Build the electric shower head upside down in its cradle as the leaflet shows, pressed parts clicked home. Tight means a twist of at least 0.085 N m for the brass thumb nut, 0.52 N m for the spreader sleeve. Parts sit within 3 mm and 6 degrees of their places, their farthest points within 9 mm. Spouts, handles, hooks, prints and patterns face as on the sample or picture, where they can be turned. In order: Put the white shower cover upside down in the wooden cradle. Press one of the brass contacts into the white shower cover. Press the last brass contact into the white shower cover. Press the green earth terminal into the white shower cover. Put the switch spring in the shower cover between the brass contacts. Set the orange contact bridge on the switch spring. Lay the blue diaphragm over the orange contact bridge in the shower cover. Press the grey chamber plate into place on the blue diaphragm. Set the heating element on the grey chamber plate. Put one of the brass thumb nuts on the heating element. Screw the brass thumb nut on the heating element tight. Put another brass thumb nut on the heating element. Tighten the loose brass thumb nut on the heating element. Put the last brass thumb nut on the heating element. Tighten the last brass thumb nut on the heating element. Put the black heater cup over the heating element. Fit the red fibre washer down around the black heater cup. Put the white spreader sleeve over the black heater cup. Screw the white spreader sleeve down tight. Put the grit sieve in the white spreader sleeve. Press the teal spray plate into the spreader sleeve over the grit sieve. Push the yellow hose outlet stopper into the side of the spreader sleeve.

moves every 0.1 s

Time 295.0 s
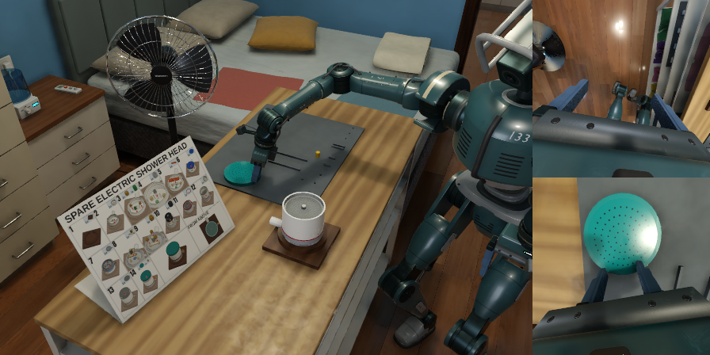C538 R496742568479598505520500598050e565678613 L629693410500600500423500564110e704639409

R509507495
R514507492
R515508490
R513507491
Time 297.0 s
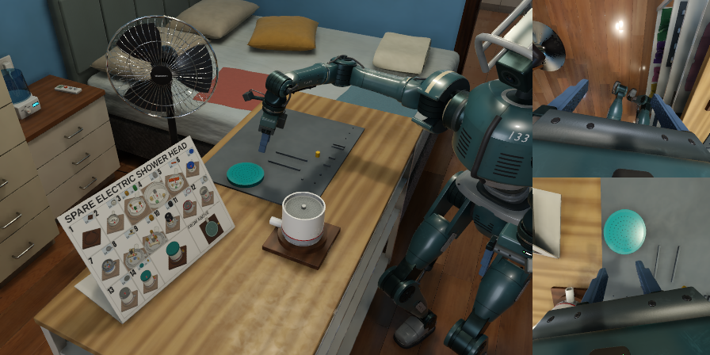C538 R503709564480598504520500598050e565673614 L629693410500600500423500564110e704639409

R500481500e498493496
R500488500
hold
hold
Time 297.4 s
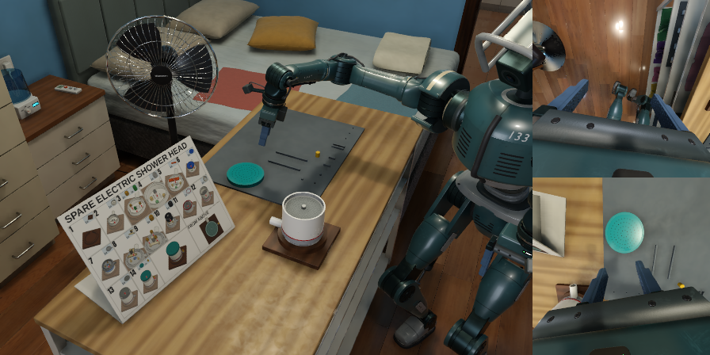C538 R503704564480598504520500598050e565671613 L629693410500600500423500564110e704639409

hold
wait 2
B500501496
B501503488
B502506478
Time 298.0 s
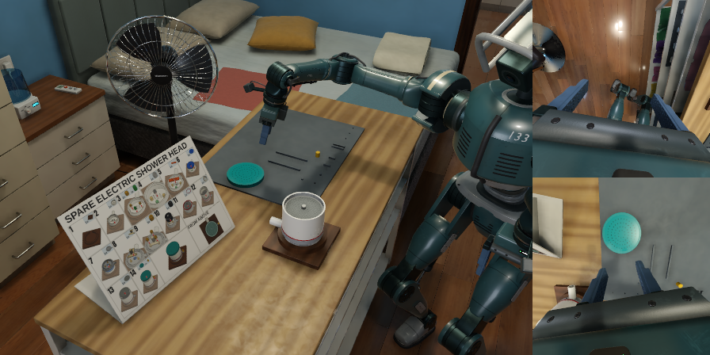C538 R504705567480598504523500597050e566671614 L627693411500600500425500566110e703639408

B503509469
B503511461
B504514453
B505515446
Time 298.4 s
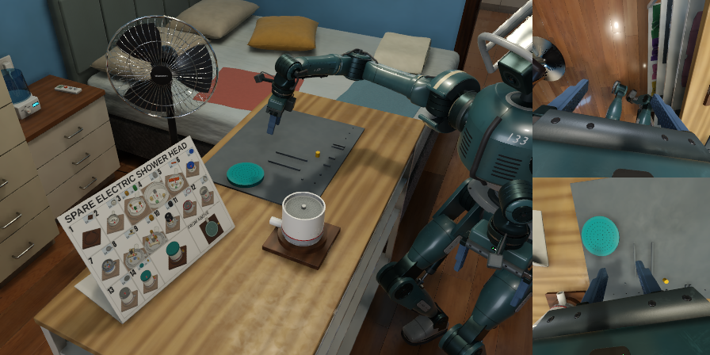C538 R511705583480598507534500594050e578671621 L614693412500600500433500575110e691639401

B506517439
B506519433
B507520428
B507521424
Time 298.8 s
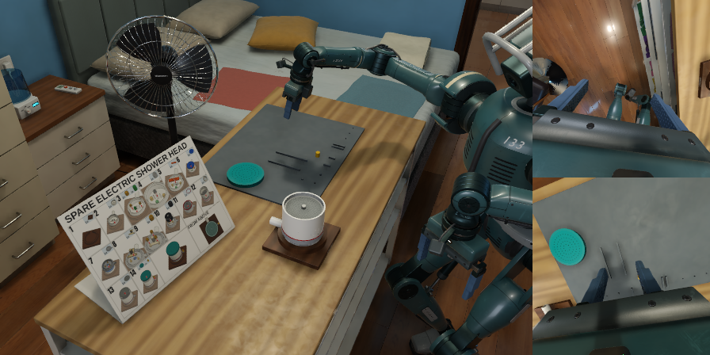C538 R525705603482598510550500586050e599671630 L596693417500600500447500585110e668639393

R499500500 B508522421
B508523418
B508523417
B508523415
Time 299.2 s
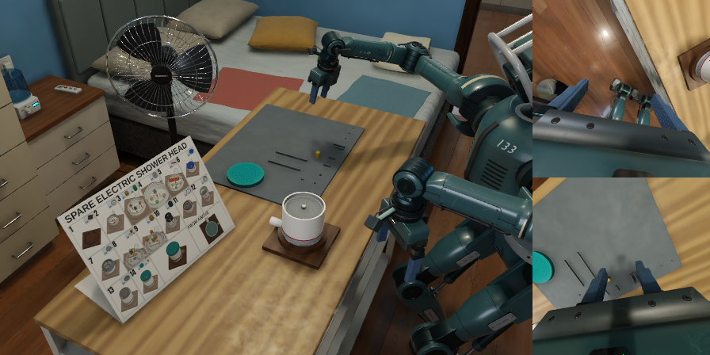C538 R552704629485598515572500570050e628671635 L571693431500600500472500596110e637639388

B508523417
B508523418
B508522422
B507521425
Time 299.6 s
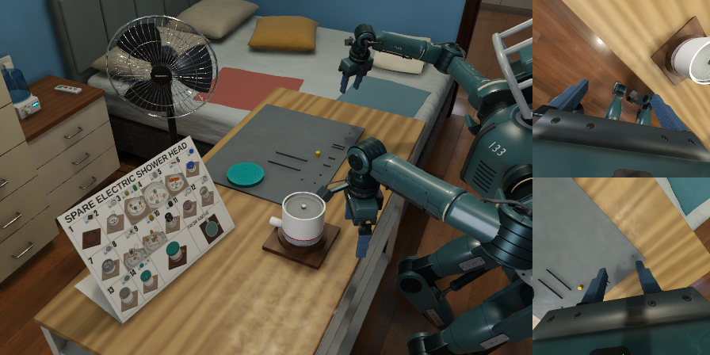C538 R578704644489598517585500553050e657671633 L555693446500600500493500600110e606639391

B507519429
B506518434
R500500500 B506517440
B505515447
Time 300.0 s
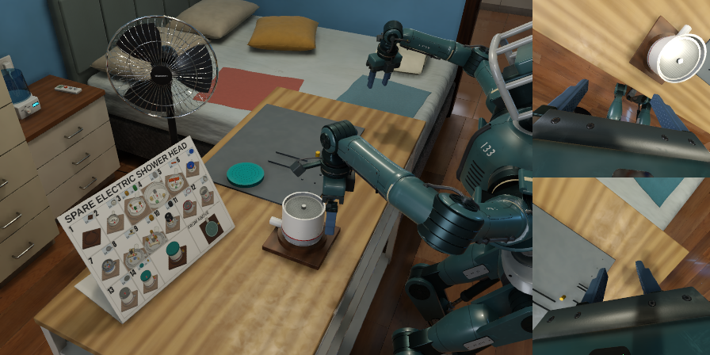C538 R607704653493598519594500534050e680671627 L542693465500600500515500599110e583639399

B504512454
B503510462
B502508471
B501506480
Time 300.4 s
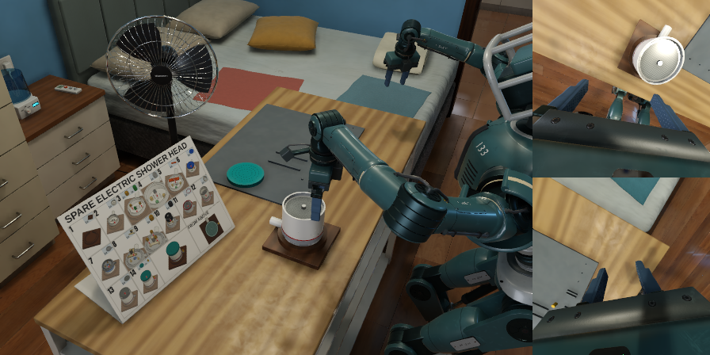C538 R621704655495598520597501524050e692671621 L538693475500600500524500597110e569639406

B501503489
B503503496
B510508500
B520516501
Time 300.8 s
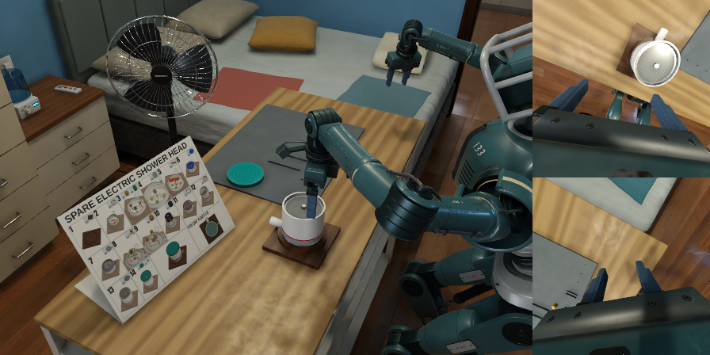C538 R621704655495598520597501522050e693671619 L534693476499600500526500596110e565639407

B525520500
B522518500
B512510500
hold
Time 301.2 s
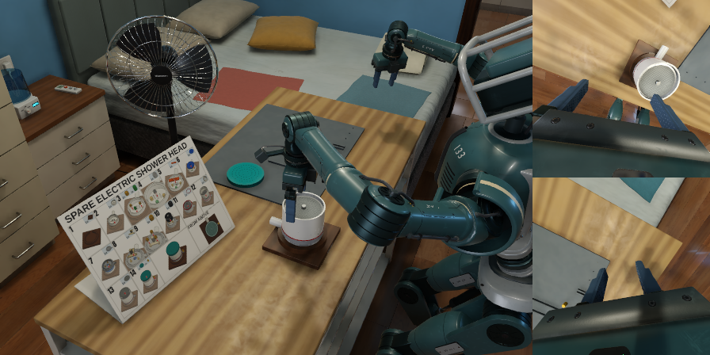C538 R610704653495598520597500522050e681671617 L524693474500600500526500596110e555639405

hold
hold
hold
hold
hold
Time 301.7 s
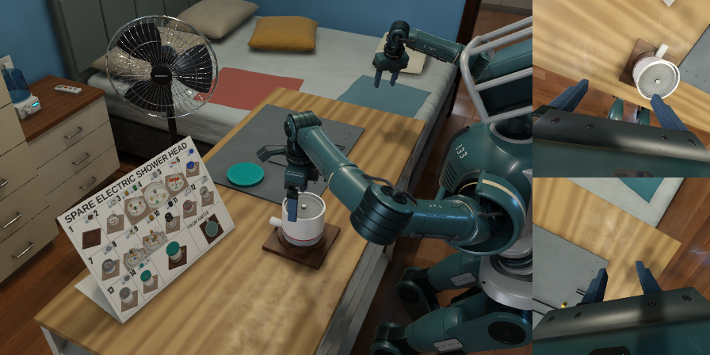C538 R611704653495598520597500522050e682671617 L524693474500600500526500596110e555639405

R495501497500499501490 L497502504501496501460
R488502493501497501500 L494504508502490502460
R477505488502495502500 L488508515503482504460
R467508483502493504500 L483512522504475505460
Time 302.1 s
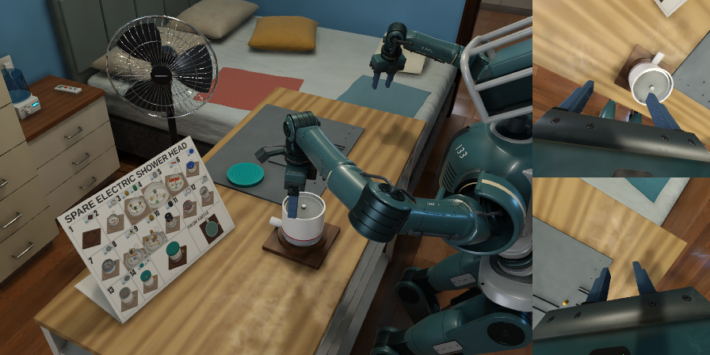C538 R608705651493598521597501525040e680671618 L523694476497600502517499599092e554638407

R459511478502491505500 L479516528506469506460e489504519
R455512475503491505500 L477517531508465506461
R453512474504490505500 L476518532510464506500
R452512474504490505500 L475518533512464506500
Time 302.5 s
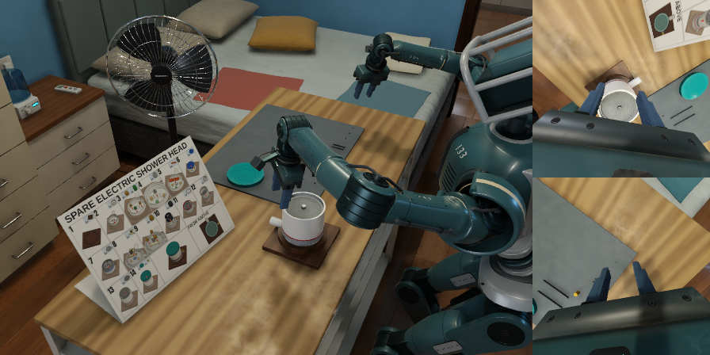C538 R590709642484596524593506537040e670673618 L514701488487599507471489595056e549639416

R453513475504490505500 L475518533513464505500
R453513475504490506500 L475518533514464504500
R453512475505491506500e471502497 L476518533515465503500
R453512474505491505500e468503495 L476518532516465503500e490513524
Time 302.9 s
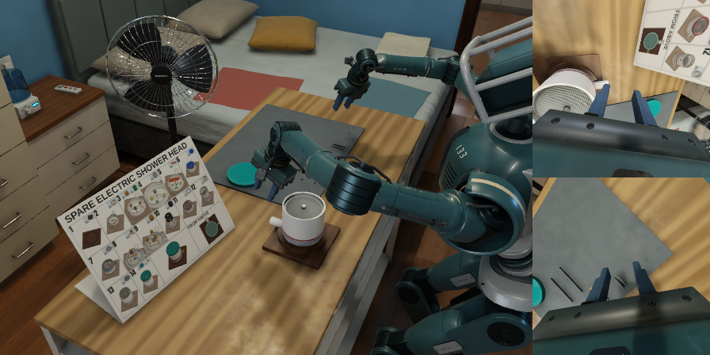C538 R570715631473593526586510551040e657675617 L503709502475596515429471564040e546642427

R453511475505491505500 L476518532517465502500
R453512475505491505500 L475518533518466502500
R454513475506491505500 L475518532519467501500
R453512474506490505500 L475518533520467500500
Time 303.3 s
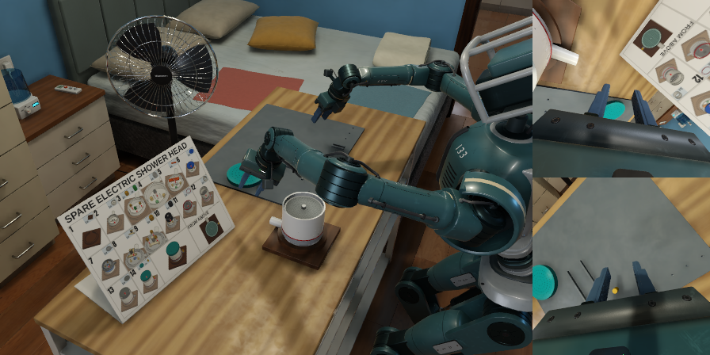C538 R548721619462588530576511564040e642678614 L492718518461589523409459507040e542648439

R453512474507491505500 L476519532521468500500
R453513474507491505500 L476519533522468499500
R454513475507491504500 L475519532523469498500
R453512475507492504500 L475519532524470498500
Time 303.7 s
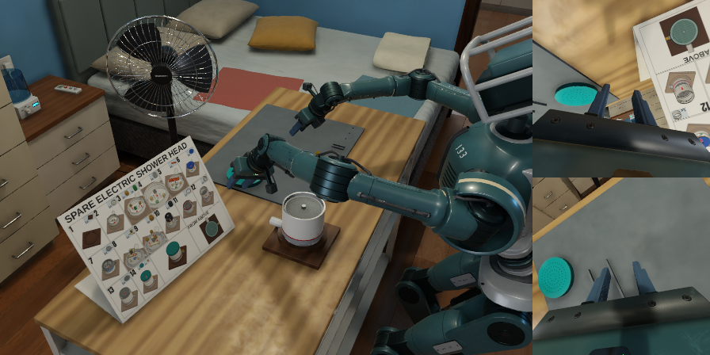C538 R528726608453582532566509574040e627681606 L481726531451582529418467454040e541656452

R453512475507492505500 L477519530524472498500
R454513475507492505500 L478519528523475498500
R456513477507492504500 L481517524519479498500
R460514479507493504500 L486515518515484498500
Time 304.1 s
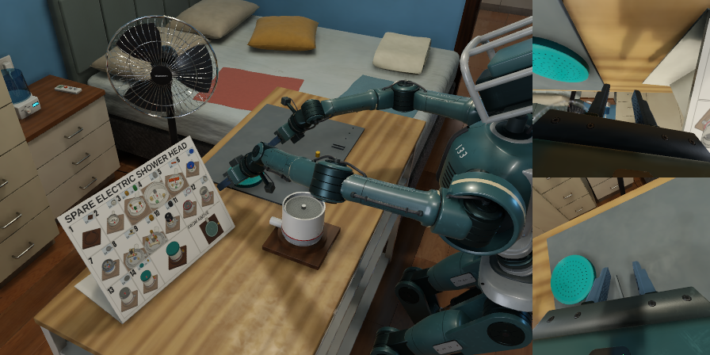C538 R508731597444576534557504582040e612685592 L472734543442574534441490420040e542668464

R468513483506495503500 L491511512511490499500
R475511486505496503500 L495509506506495500500
R484509492503497502500 L497505503502498500500
R492508496
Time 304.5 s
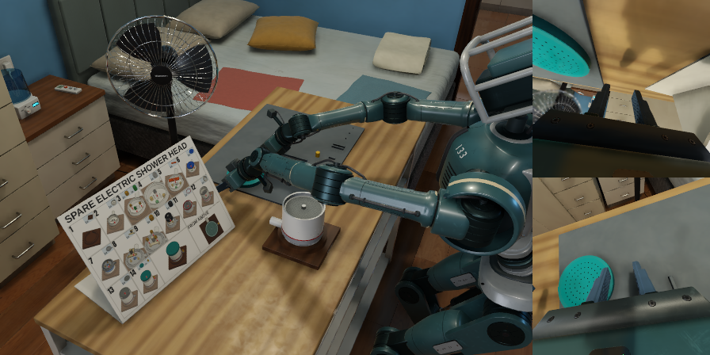C538 R497736591439571536551500586040e604688581 L470738547439571536449500414040e543673468

R497504500 L500500500500500500500
hold
R500500500
hold
hold
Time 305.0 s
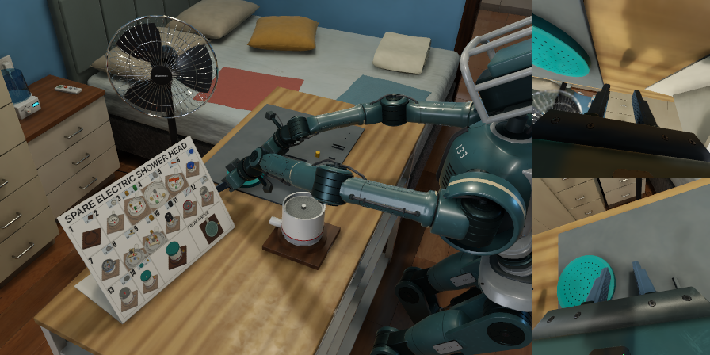C538 R496738591439571536551500586040e603689580 L470738547439571536449500414040e543673468

R502501502 L502501502
R503502505 L505503505
R505505509 L509508510
R506507510 L510511512
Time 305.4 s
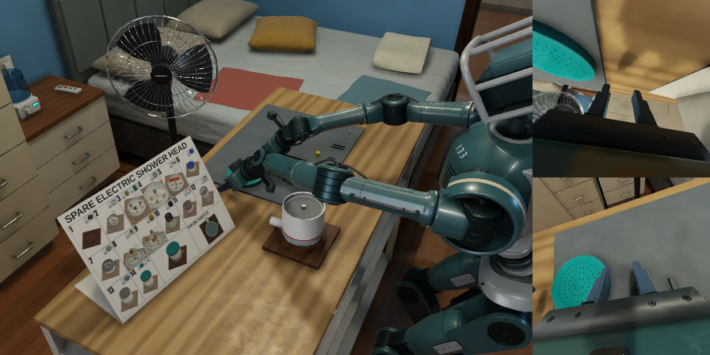C538 R498739593439571536551500586040e604689581 L472740549439571536449500414040e544674470

R504512506 L507514510
R501514500 L504515506
R498512496 L502512503
R497506496 L502506504
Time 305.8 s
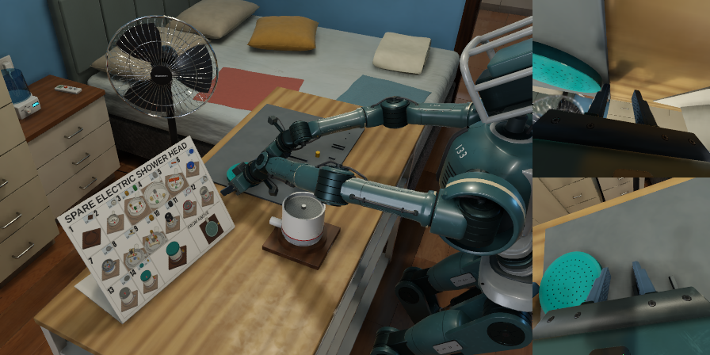C538 R498744593439571536551500586040e605691581 L474745552439571536449500414040e546678474

R498502496 L503502504
R498500496 L503501505
R498500495 L503500505
R497500494
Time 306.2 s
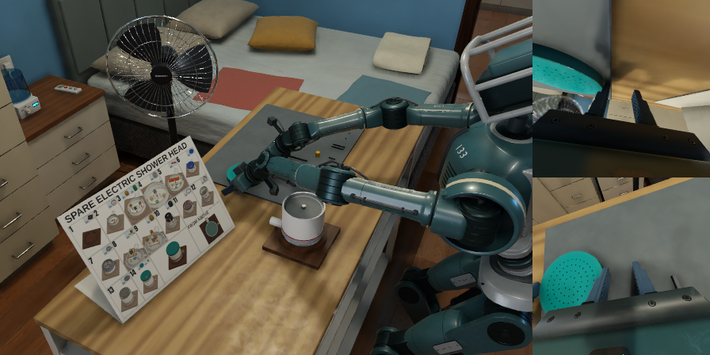C538 R497744593440571537552500586040e604692580 L474745553439571535450499414039e546679475

L504500505
L504500505500501499500
hold
hold
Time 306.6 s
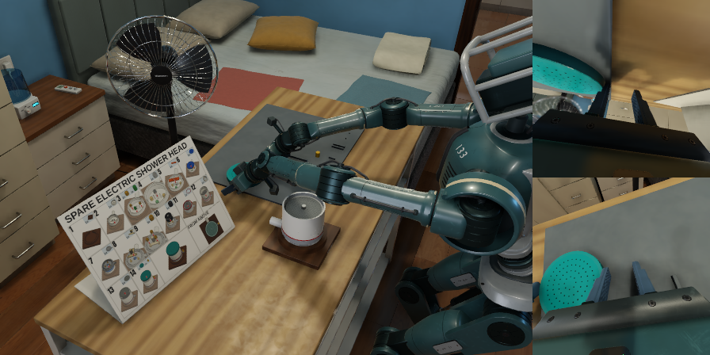C538 R497744593440571537552500586039e604692579 L474745553439571534450498413039e547679475

R497497495 L504496505
R497492495 L504491505
R497481494 L504482505
R498472493 L505474504
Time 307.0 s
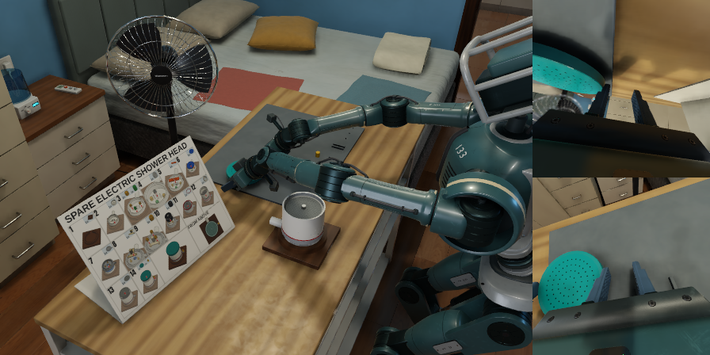C538 R497739593440571537552499586039e604690580 L474741553439571534450498413039e546676475

R500464490e503480510 L507465501
R503460485 L510461496
R507458479 L514459490
R511460473 L517461484501502499500
